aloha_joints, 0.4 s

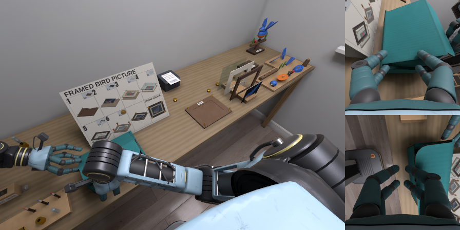R joints 16 0 -48 116 11 -109 59, 363 44 139, 23 21 -95, 97 -11 21, 11, tips 19 -14 132, 19 13 131, -19 10 130, -19 -14 131. L joints 61 21 -66 34 120 -89 9, 530 113 115, -29 -79 -55, -92 7 39, 59, tips 19 37 131, 19 -38 131, -19 -38 131, -19 38 131. Torso joints 761. Base. Head -34 49. Camera 113 -44 659, 55 -37 -75, -56 -83 0
[1.057, 0.372, -1.150, 0.588, 2.093, -1.561, 0.154, 0.53, 0.019, 0.037, 0.131, 0.019, -0.038, 0.131, -0.019, -0.038, 0.131, -0.019, 0.038, 0.131, 0.276, 0.001, -0.843, 2.033, 0.185, -1.896, 1.032, 0.09, 0.019, -0.014, 0.132, 0.019, 0.013, 0.131, -0.019, 0.010, 0.130, -0.019, -0.014, 0.131, 0.761, 0.000, 0.000, 0.000, -0.600, 0.851]

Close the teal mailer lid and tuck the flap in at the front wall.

[1.061, 0.341, -1.156, 0.526, 2.088, -1.574, 0.134, 0.55, 0.018, 0.040, 0.132, 0.019, -0.038, 0.131, -0.019, -0.063, 0.128, -0.019, 0.038, 0.131, 0.319, 0.026, -0.957, 1.944, 0.073, -1.856, 1.017, 0.11, 0.019, -0.014, 0.132, 0.019, 0.015, 0.132, -0.019, 0.019, 0.132, -0.019, -0.014, 0.131, 0.761, 0.000, 0.000, 0.000, -0.599, 0.851]
